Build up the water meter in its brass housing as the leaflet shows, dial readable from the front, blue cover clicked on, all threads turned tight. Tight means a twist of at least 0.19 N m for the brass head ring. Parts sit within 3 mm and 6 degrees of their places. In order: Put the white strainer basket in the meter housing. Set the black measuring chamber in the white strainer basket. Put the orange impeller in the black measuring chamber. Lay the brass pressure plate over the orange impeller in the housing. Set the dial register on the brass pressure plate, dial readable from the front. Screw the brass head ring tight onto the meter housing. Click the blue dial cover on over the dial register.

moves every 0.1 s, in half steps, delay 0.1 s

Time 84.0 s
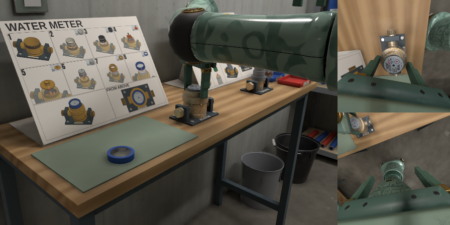C520 R585504448500600500575500567110e649465477 L521565461500600500556500417072e512516389

L502498499502400499500
L499498498502402499500
L499498498500400500500
L502500499500400500500
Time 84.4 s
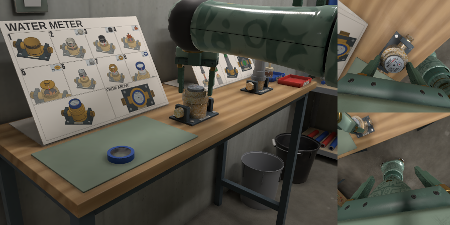C520 R585504448500600500575500567110e649465477 L521565461500600500598500480072e512511389

L502498499502400499500
L502498499502398499500
L500498500502422499500
L500498500500464500500
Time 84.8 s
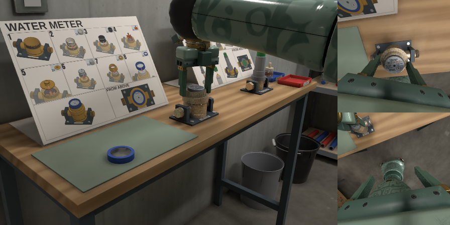C520 R585504448500600500575500567110e649465477 L521565461499600500585500552072e512506389

hold
hold
L502498499500500500478
hold
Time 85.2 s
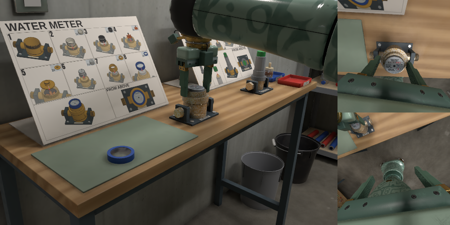C520 R585504448500600500575500567110e649465477 L521565461499600500580500559072e513505389

hold
hold
L499498498500524500500
L499498498500566500500
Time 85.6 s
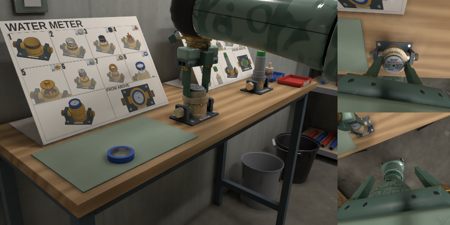C520 R585504448500600500575500567110e649465477 L521565461500600500582500558058e513505389

L499498498500596500500
L499498498500604500500
L499498498498602501500
L499498498498602501500
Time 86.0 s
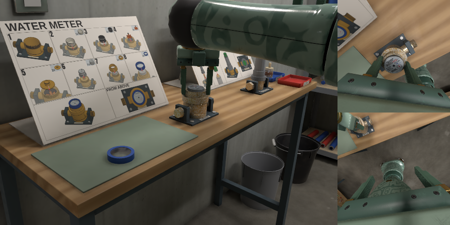C520 R585504448500600500575500567110e649465477 L521565461500600500600500491058e512510389

L501498497501604502500
L501498497501604502500
L501500497499604503500
L501500497499604503500
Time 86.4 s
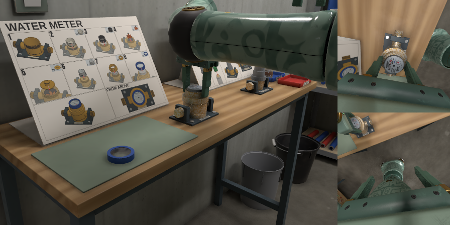C520 R585504448500600500575500567110e649465477 L521565461500600500563500423058e512515389

L501500497501604502500
L501500497500604500500
L501500497500604500500
L502500496501604502500
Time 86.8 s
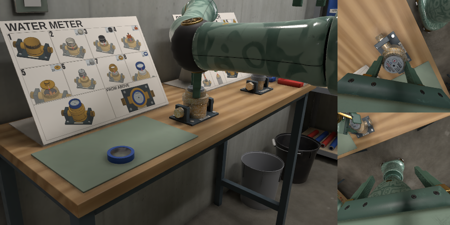C520 R585504448500600500575500567110e649465477 L521565461500600500489500401058e513520390

L502500496499604503500
L502500496498604501500
L502500496498604501500
L501500494498604501500
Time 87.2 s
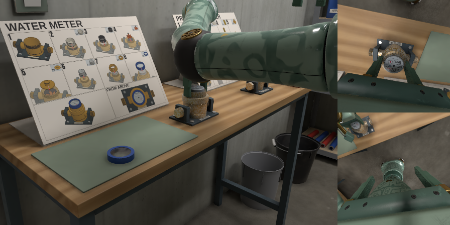C520 R585504448500600500575500567110e649465477 L521565461500600501421500438058e515525390

L501500494498604501500
L501500494498604501500
L501500494499604503500
L501500494499604503500
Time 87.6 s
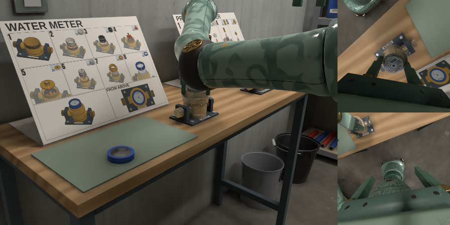C520 R585504448500600500575500567110e649465477 L521565461501600501401501513058e517529391

L501500494499580503500
L499500496499538503500
hold
hold
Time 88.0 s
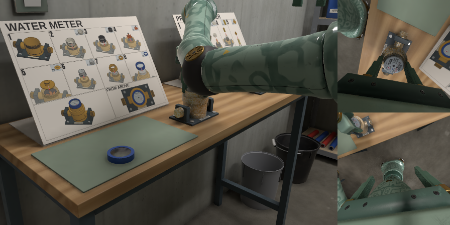C520 R586504448500600500575500567110e649465477 L521565461501600500417501556058e519532392

hold
L499500496499512503500
L499500496499520503500
L499500496499514503500
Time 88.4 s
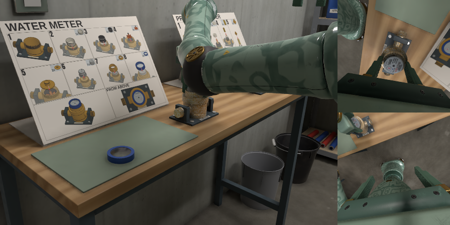C520 R585504448500600500575500567110e649465477 L521565461501600500421501561058e519532392

hold
hold
hold
hold
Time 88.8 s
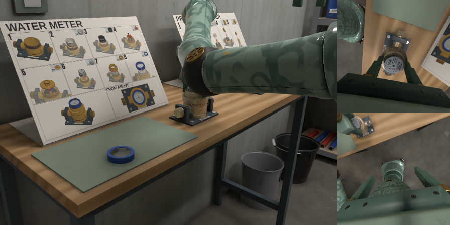C520 R585504448500600500575500567110e649465477 L521565461501600500424501565058e519533392

L499500496499512503500
L499500496499520503500
L499500496499514503500
hold
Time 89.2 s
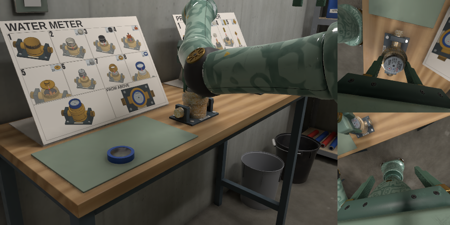C520 R585504448500600500575500567110e649465477 L521565461501600500430501571058e520533393

hold
L499500496501500502514
hold
hold
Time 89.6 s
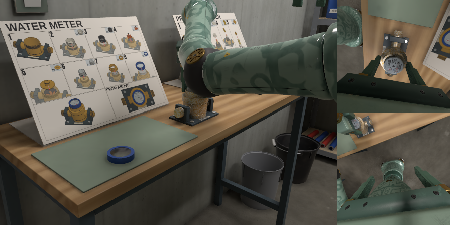C520 R585504448500600500575500567110e649465477 L521565461501600500431500572072e519533393

hold
L503498501498496501500
L502498499500472500500
L502498499500446500500
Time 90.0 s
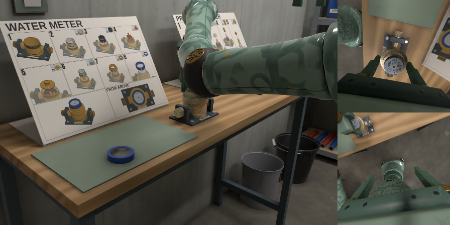C520 R585504448500600500575500567110e649465477 L521565461500600500428500569072e519533392

L502498499500434500500
L502498499500436500500
L500498500500460500500
hold
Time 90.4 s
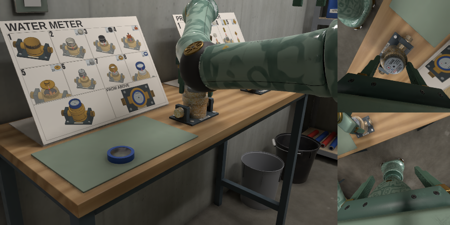C520 R585504448500600500575500567110e649465477 L521565461500600500405500530072e517530392

hold
L502498499502500499478
hold
hold
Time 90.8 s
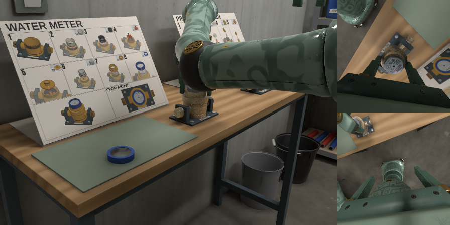C520 R585504448500600500575500567110e649465477 L521565461500600500404500528058e517530392

hold
L502500499500502500500
L502498499500512500500
L502500499500522500500
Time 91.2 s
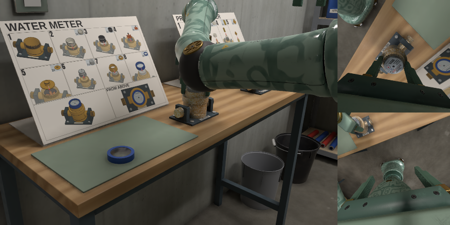C520 R585504448500600500575500567110e649465477 L521565461500600500404500529058e517530391

L502498499500516500500
hold
hold
hold
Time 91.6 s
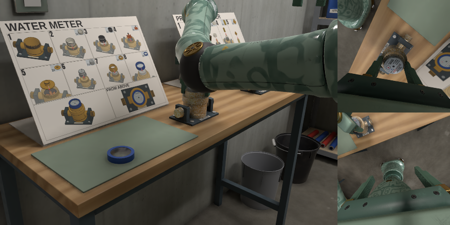C520 R585504448500600500575500567110e649465477 L521565461500600500407500537058e517530392

L502500499500526500500
L502500499498546501500
L502500499498532501500
L502500499500512500500
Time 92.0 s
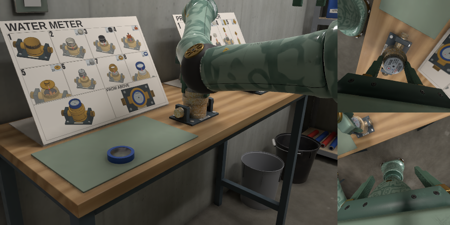C520 R585504448500600500575500567110e649465477 L521565461500600500416500554058e518531392

hold
hold
L502500499500522500500
L502500499500538500500
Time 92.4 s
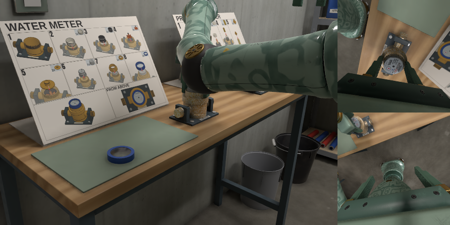C520 R585504448500600500575500567110e649465477 L521565461500600500418500557058e518531392

L502500499500528500500
hold
hold
L503498498500502500514
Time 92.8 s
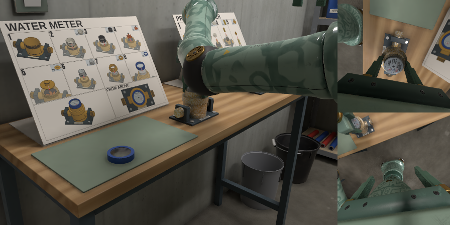C520 R585504448500600500575500567110e649465477 L521565461500600500428500569058e519532392

hold
hold
hold
hold
